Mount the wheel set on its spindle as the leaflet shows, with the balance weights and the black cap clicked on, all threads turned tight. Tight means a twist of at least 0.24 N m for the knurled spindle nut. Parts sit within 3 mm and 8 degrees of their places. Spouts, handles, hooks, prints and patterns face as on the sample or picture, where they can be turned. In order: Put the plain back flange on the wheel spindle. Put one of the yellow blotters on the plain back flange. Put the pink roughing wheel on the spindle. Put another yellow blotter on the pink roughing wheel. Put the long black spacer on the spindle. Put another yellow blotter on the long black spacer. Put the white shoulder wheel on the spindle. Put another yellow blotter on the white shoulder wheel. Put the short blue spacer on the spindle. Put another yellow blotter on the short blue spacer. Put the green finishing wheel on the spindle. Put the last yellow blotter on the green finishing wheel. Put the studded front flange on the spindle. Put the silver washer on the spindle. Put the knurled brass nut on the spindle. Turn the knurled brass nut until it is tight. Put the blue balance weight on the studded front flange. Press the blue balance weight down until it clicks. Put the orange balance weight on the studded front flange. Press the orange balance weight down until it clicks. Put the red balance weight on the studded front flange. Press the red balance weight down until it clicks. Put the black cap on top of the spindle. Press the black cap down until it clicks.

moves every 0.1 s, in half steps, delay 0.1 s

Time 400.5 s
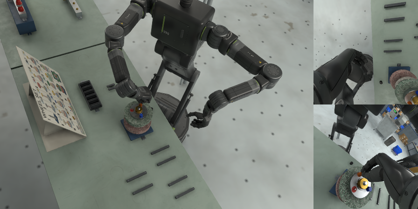C555 R512812469501600500583499556000t515542624i523550625m506550625r490541561l479540555e474760526 L576814446432565532444425534040t515481624i521426625m504425625r488425622l472423609e661759481

R500512504
R502512502
R502512502
R500514504t501506498i500496499
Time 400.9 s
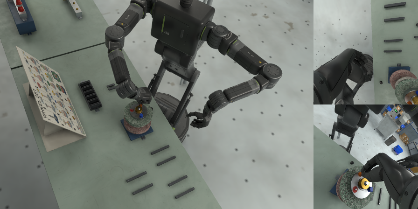C555 R512814469500600500583500556000t515541625i523550625m506550625r490541561l478541555e474761525 L576814446432565532444425534040t515481624i521426625m504425625r488425622l472423609e661759481

R500520504t501508497i499495499m500497499
R500524504t501509497r500500499l501500499
R500530504t501511496i499496498m500497499r500501498
R500532502t501512496i499495498r500501497l500500498
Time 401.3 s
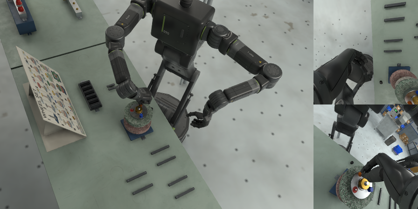C555 R512814469500600499583500556000t515540625i523549625m506548623r490541560l479541554e474761526 L576814447432566532444425534040t515481624i521426625m504425625r488425622l472423609e661759481

R500536502
R500538502
Rt501513495m499497499r500501498l500501498
hold
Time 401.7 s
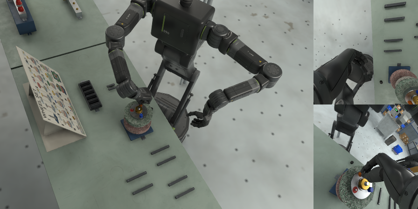C555 R512815469500600498583501556000t515540624i524548625m506548623r490543556l478541551e474762525 L576814447432566532444425534040t515481624i521426625m504425625r488425622l472423609e661759481

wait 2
R498522502t501513496m500497500
R498506502t501506498i500502500m500503501r500499502l501499501
R498488500t501494500i501512502m501513503r500496504l500499503e504488496
R498470502t500485500i501518501m500519502r500498508l501497506
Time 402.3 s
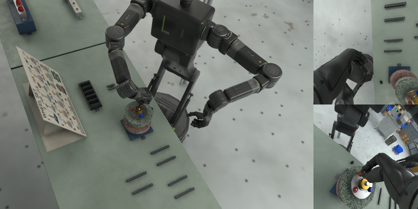C555 R512814469499600500583501556000t515541624i524552625m506552624r490541558l478541552e474761525 L576814446432565532444425534040t515481624i521426625m504425625r488425622l472423609e662759481

R496450506502504500500t500483501i501519501m500518502r500499507l501498507
R491444511506510502500i499511499m500510500
R483460517509520507500r500500502
R476486520513528511500t500499500r500500501
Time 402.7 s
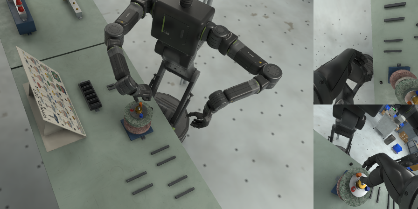C555 R511806470498600503586500550030t515524625i524569625m506569625r490540565l479539559e472756526 L576814446432565532444425534040t515481624i521426625m504425625r488425622l472423609e662759481

R470500520515536513500
R470504520517538513500e475492516
R470502520517538511500
R470502522515536511500
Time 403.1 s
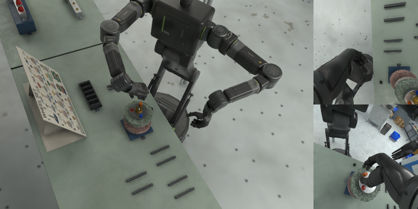C555 R504806474491598516596504528030t515524625i524569625m506570625r490540566l479539559e467755530 L575814446432565532444425534040t515481624i521426625m504425625r488425622l472423609e661758481

R470504522515536511500
R470504524517536511500
R472504522517538511500
R472504522515538511500e474488520
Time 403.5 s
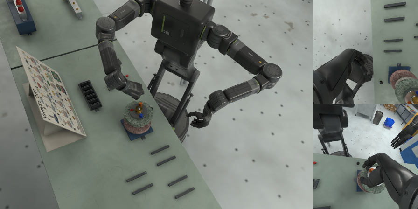C555 R499807478489595529599510504030t515524625i524569625m506570625r490540566l479539559e461755534 L576814446432566532444425534040t515481624i521426625m504425625r488425622l472423609e661758481

R472502522515538511500e474490520
R472502522515538511500e474490524
R472502522515538509500e474494524
R470502524515538509500
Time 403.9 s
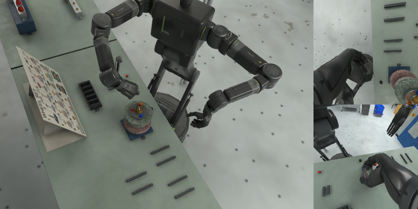C555 R493808482491590542596519480030t515524625i524569625m506570625r490540566l479539559e455753538 L576814446432565532444425534040t515481624i521426625m504425625r488425622l472423609e662758481

R472504524517536509500
R472504522517536509500
R472502522515538509500
R472502522515538509500
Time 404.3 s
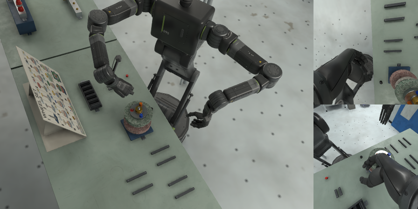C555 R488808487498585553587528459030t515524625i524569625m506570625r490540566l479539559e450752543 L576814446432565532444425534040t515481624i521426625m504425625r488425622l472423609e661758481

R474502524515538509500e478490528
R474502522515538509500e480488528
R474502522513538509500e480486526
R474502524515538507500e480488528
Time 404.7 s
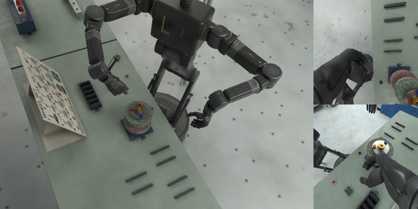C555 R484809491508579561571538441030t515524625i524569625m506570625r490540566l479539559e446750549 L576814446432565532444425534040t515481624i521426625m504425625r488425622l472423609e662759481

R474502524515538507500e479490530
R472504524515538507500e482490529
R474504522513538507500
R474502522513536507500
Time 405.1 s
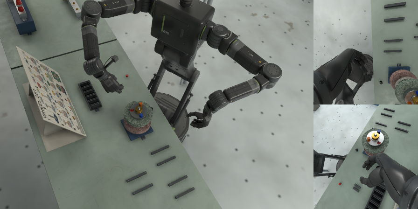C555 R479810495521573565552548429030t515524625i524569625m506570625r490540566l479539559e442748555 L575814446432566532444425534040t515481624i521426625m504425625r488425622l472423609e662759481

R483500517508524505500
R493500509504510502500
R500500502500502500500
hold
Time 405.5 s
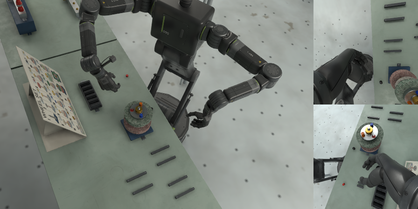C555 R477810497527571565543552426030t515524625i524569625m506570625r490540566l479539559e440747558 L576814446432566532444425534040t515481624i521426625m504425625r488425622l472423609e662759481

R500498502
R495498508502508500500
R485500517508522503500
R476502522512534505500
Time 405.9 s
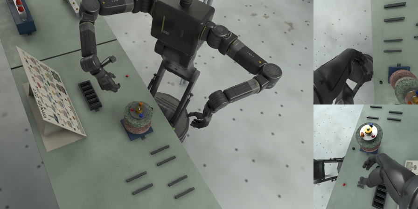C555 R476810498531570565538554425030t515524625i524569625m506570625r490540566l479539559e439747559 L576814446432565532444425534040t515481624i521426625m504425625r488425622l472423609e662759481

R474502524513538507500
R474502524513540507500e488482529
R474502524514540505500
R474502524514540505500
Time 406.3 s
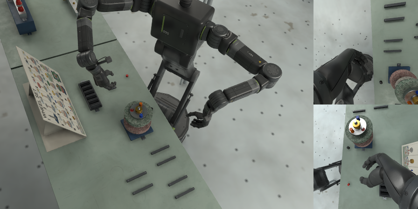C555 R472811502545565561515562423030t515524625i524569625m506570625r490540566l479539559e436744566 L575814446432565532444425534040t515481624i521426625m504425625r488425622l472423609e662758481

R476502524514540505500
R474502524514540505500
R474502526512540505500
R474502526512540505500
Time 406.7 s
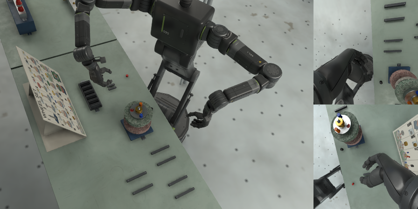C555 R467812506558562553492569428030t515524625i524569625m506570625r490540566l479539559e434743573 L576814446432565532444425534040t515481624i521426625m504425625r488425622l472423609e662758481

R476502524512540505500
R476502524512540503500
R476502524512540503500e491500537
R474500526512540505500e491500541
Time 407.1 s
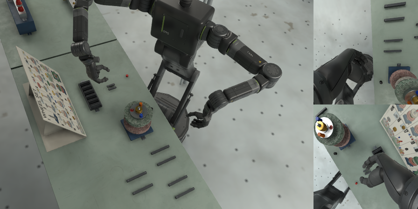C555 R463812509570560539471574439030t515524625i524569625m506570625r490540566l479539559e432742581 L575814446432566532444425534040t515481624i521426625m504425625r488425622l472423609e661759481

R476502528512540505500e493498540
R476500526510540503500e493502542
R478502526510540503500e492510544
R476500526510540503500e492512546
